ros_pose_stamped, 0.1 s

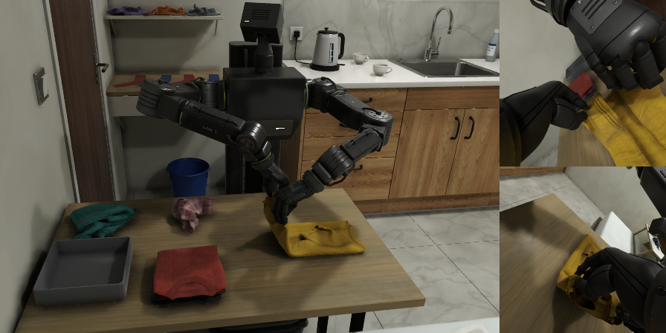R 469 -46 878, -1 -16 -99, 5 99 -16, 0, tips 15 37 102, 22 48 105, 4 49 105, -11 43 102, -23 45 92. L 578 -41 879, 1 -18 -98, -5 98 -18, 0, tips 11 -42 100, 18 -48 106, 3 -47 106, -11 -40 102, -23 -42 92. Base. Camera 1551 -306 1489, -89 16 -42, 16 99 2
right_pose: {position: {x: 0.4686, y: -0.0456, z: 0.8778}, orientation: {x: -0.027, y: -0.996, z: 0.080, w: 0.004}}
right_gripper: {position: 0.0000}
right_thumb: {thumb_x: 0.0152, thumb_y: 0.0370, thumb_z: 0.1016}
right_index: {index_x: 0.0216, index_y: 0.0476, index_z: 0.1047}
right_middle: {middle_x: 0.0040, middle_y: 0.0486, middle_z: 0.1049}
right_ring: {ring_x: -0.0106, ring_y: 0.0432, ring_z: 0.1018}
right_little: {little_x: -0.0230, little_y: 0.0445, little_z: 0.0922}
left_pose: {position: {x: 0.5785, y: -0.0415, z: 0.8786}, orientation: {x: -0.027, y: 0.996, z: -0.089, w: 0.003}}
left_gripper: {position: 0.0000}
left_thumb: {thumb_x: 0.0111, thumb_y: -0.0421, thumb_z: 0.1005}
left_index: {index_x: 0.0184, index_y: -0.0476, index_z: 0.1058}
left_middle: {middle_x: 0.0034, middle_y: -0.0470, middle_z: 0.1056}
left_ring: {ring_x: -0.0105, ring_y: -0.0401, ring_z: 0.1024}
left_little: {little_x: -0.0227, little_y: -0.0422, little_z: 0.0917}
base: {forward: 0.0000, left: 0.0000, turn_left: 0.000}

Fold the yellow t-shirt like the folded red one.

right_pose: {position: {x: 0.4685, y: -0.0099, z: 0.8939}, orientation: {x: -0.027, y: -0.995, z: 0.101, w: 0.000}}
right_thumb: {thumb_x: 0.0171, thumb_y: 0.0594, thumb_z: 0.0886}
right_index: {index_x: 0.0170, index_y: 0.0327, index_z: 0.0978}
right_middle: {middle_x: 0.0042, middle_y: 0.0394, middle_z: 0.1006}
right_ring: {ring_x: -0.0104, ring_y: 0.0439, ring_z: 0.1023}
left_pose: {position: {x: 0.5779, y: -0.0065, z: 0.8938}, orientation: {x: -0.025, y: 0.994, z: -0.109, w: 0.003}}
left_thumb: {thumb_x: 0.0164, thumb_y: -0.0612, thumb_z: 0.0890}
left_index: {index_x: 0.0163, index_y: -0.0295, index_z: 0.0974}
left_middle: {middle_x: 0.0037, middle_y: -0.0377, middle_z: 0.1009}
left_ring: {ring_x: -0.0105, ring_y: -0.0405, ring_z: 0.1024}
left_little: {little_x: -0.0226, little_y: -0.0421, little_z: 0.0917}
base: {forward: -0.0002, left: 0.0000, turn_left: 0.000}
